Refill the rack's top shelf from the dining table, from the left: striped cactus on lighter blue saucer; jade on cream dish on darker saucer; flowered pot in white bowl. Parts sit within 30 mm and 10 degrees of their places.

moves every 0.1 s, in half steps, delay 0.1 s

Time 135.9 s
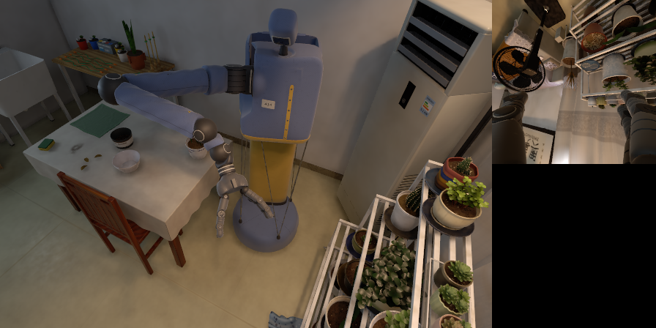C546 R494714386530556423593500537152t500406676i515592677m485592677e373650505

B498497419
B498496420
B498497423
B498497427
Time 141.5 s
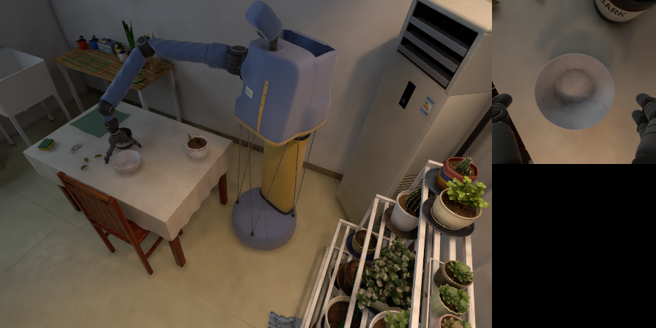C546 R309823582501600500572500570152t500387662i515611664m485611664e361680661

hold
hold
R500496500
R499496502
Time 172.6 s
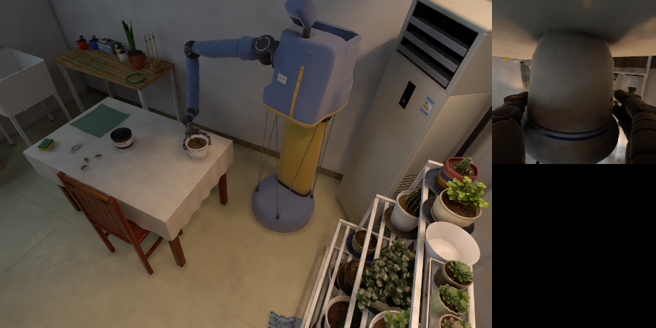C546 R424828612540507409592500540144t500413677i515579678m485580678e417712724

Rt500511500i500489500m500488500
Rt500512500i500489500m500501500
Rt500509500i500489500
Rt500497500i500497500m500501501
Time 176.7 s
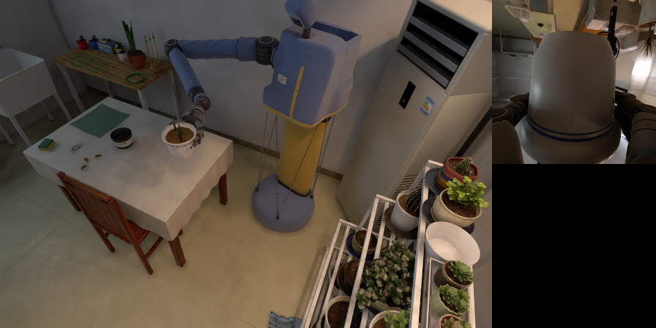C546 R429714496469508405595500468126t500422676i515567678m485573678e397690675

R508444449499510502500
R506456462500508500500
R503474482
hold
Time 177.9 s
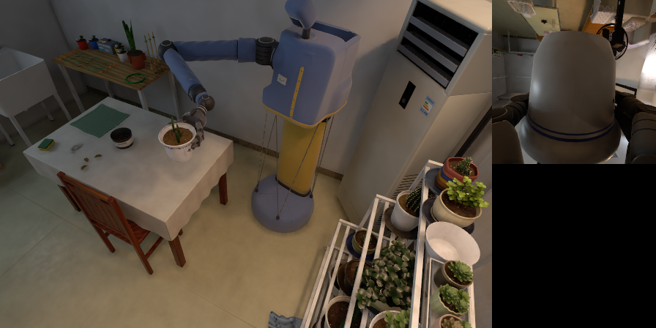C546 R432703479464507407593500464125t500422676i515567678m485573678e393683652

B513492541
B516491548
B518489554
B520488559
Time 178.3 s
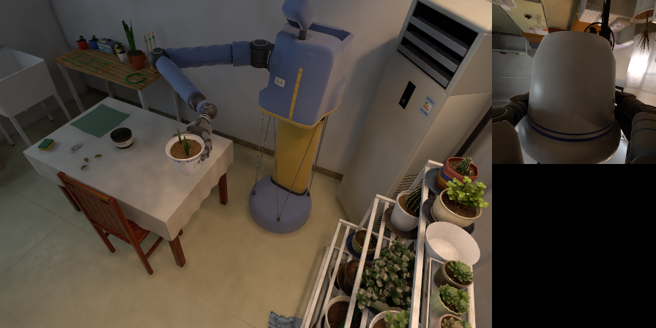C546 R445703459475507403597500475125t500422676i515567678m485573678e386683626

B522487565
B523486569
B524486574
B526485578
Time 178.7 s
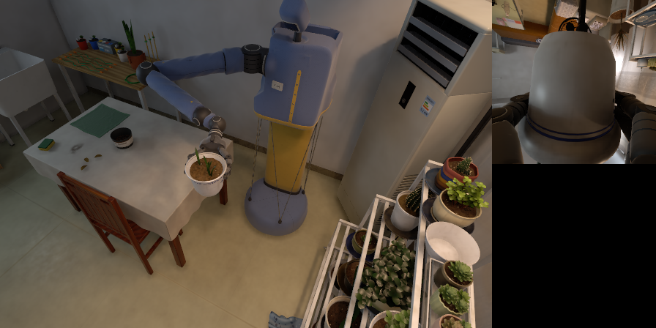C546 R470703430494508400600500494125t500422676i515567678m485573678e380683584

B527484580
B528484582
B529484584
B529484584
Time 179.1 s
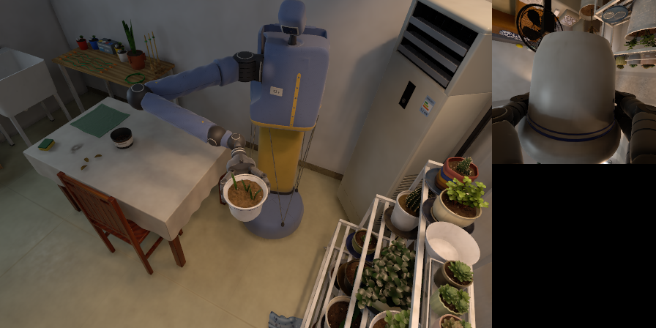C546 R508703402518507402598500518125t500422676i515567678m485573678e384683530

B528484584
B528484583
B528484582
B527485580
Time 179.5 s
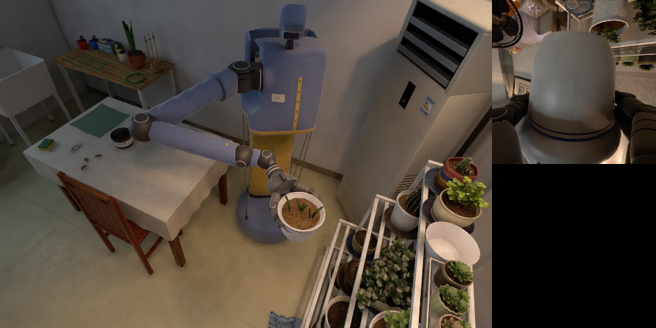C546 R554703384542508409591500542125t500422676i515567678m485573678e402683476

B526485577
B525486573
B523487568
B521488564
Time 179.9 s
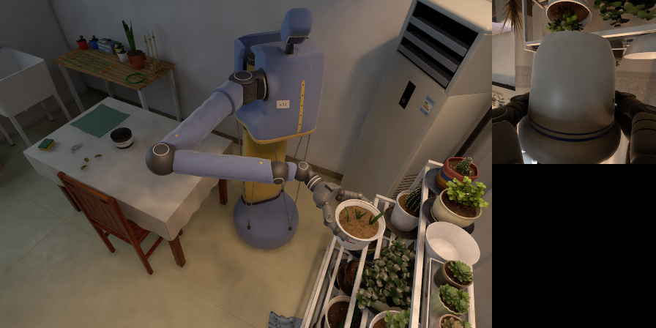C546 R600703377561508421579500561125t500422676i515567678m485573678e430683432

B519488558
B517489552
B515491546
B513492539
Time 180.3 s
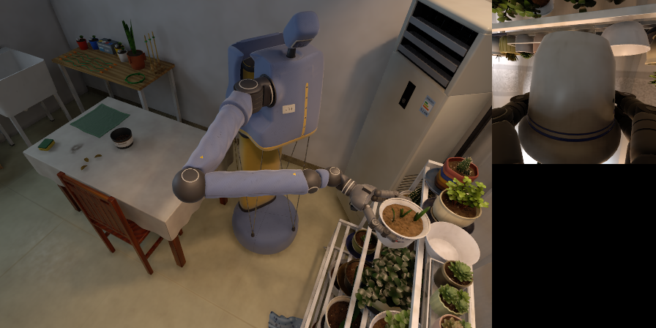C546 R635703380574507433567500574125t500422676i515567678m485573678e458683404

B511493532
B508495524
B505497517
B503498509
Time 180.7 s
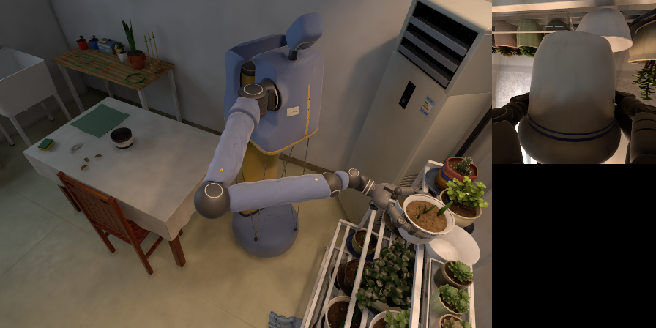C546 R654703384581508441559500581125t500422676i515567678m485573678e476683390

hold
hold
hold
hold
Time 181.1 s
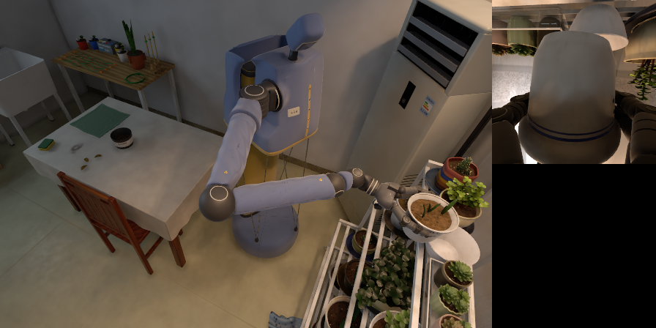C546 R657703385581507443558500582125t500422676i515567678m485573678e479683388

hold
R520494500
R543496497
R569500494
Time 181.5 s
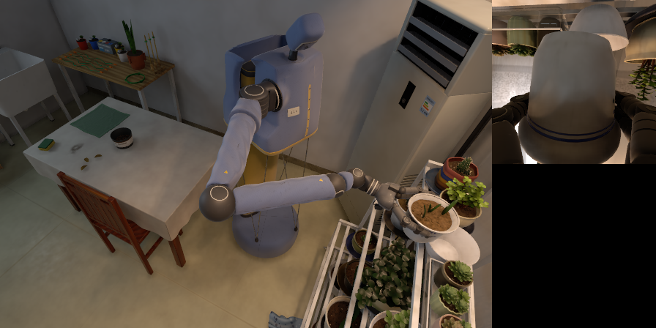C546 R658703384582508443558500582125t500422676i515567678m485573678e480684388

R586502490e579504485
R598502487498502499500e593504489
R601504486e596508491
R588514489e583514496
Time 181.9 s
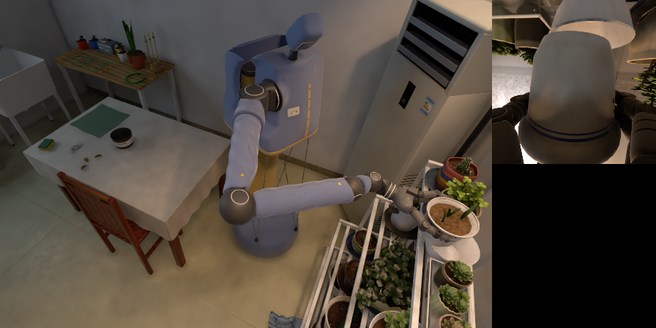C546 R676705381581507442558500581125t500422676i515567678m485573678e498685385

R567520493e567514497
R538538499e545522498
R514550502e524530500
R501560503e510532502
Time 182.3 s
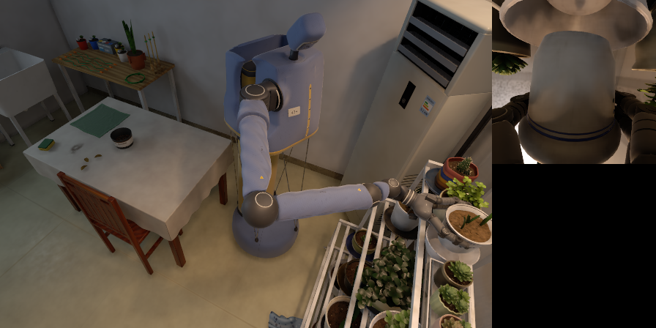C546 R691712379581507442558500581125t500422676i515567678m485573678e513688384

R499552502e511528500
R500544504e508524501
R502528505e509518500
R500514504e504512500
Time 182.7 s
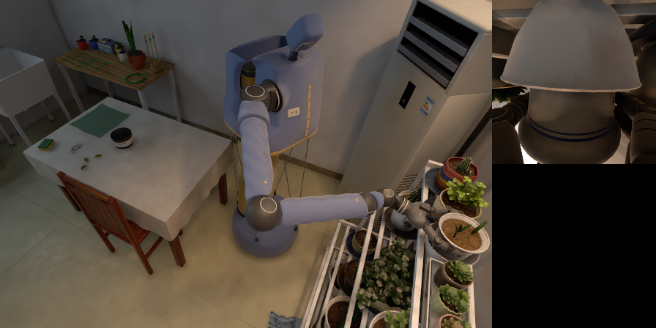C546 R692725379581507442558500581125t500422676i515567678m485573678e515694385

R500512504e504512500
R498504504
hold
hold
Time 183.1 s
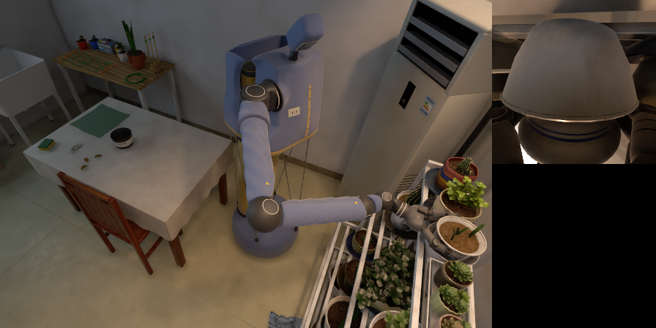C546 R692728379581507442558500581125t500422676i515567678m485573678e516695385

hold
R501494503
hold
hold
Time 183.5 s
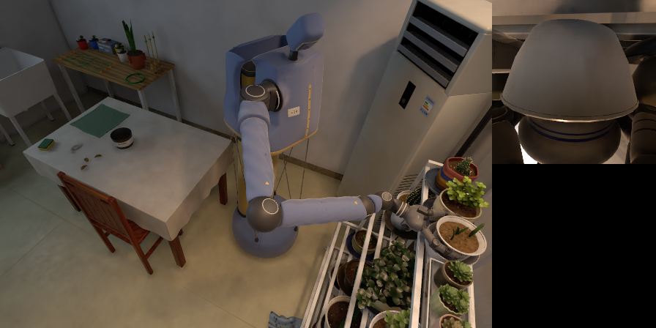C546 R692729379581507442558500581125t500422676i515567678m485573678e516695385

hold
R500498504t500531503i500475501m500473502
Rt500513503i500490501m500489502
Rt500499500i500501500m500501500
Rt500498500i500502500m500502500
Rt500497500i500503500m500502500
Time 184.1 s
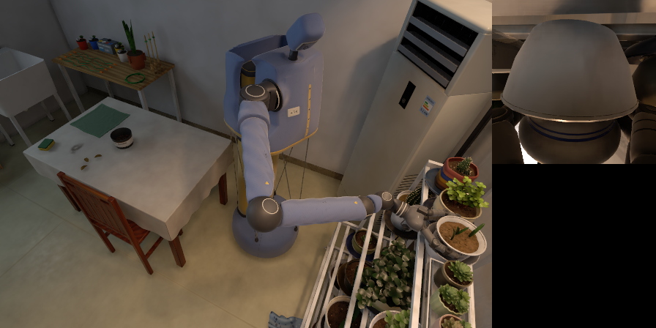C546 R692729379581507442558500581129t500420676i515569678m485575678e516695385

Rt500497500i500503500m500503500
Rt500496500i500510500m500504500
Rt500500501i500511500
Rt500502501i500511500m500502501
Ri500507499
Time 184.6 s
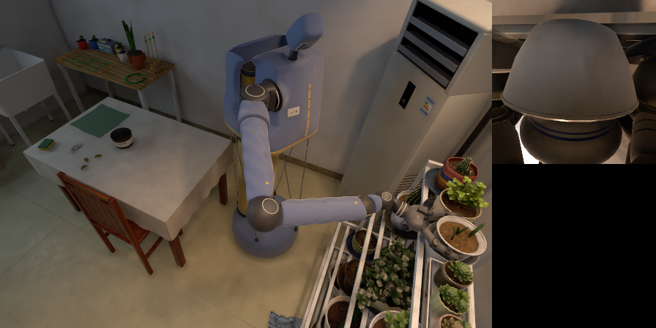C546 R692728379581507442558500581140t500416676i515577678m485581677e516695385

R500498504t500502500i500504499
R488498512m500499501
R475498522i500499500m500498500
R458496534i500496501e470500500
